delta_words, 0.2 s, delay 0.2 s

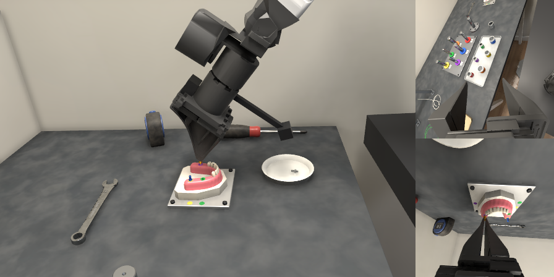R -39 313 556, -60 79 14, -22 0 -97, 3. L 158 164 -124, -45 70 55, 89 34 30, 75. Camera 370, -4 45 89, 100 9 0

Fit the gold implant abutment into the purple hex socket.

R down 2 tipaway 0 close 3 L right 0
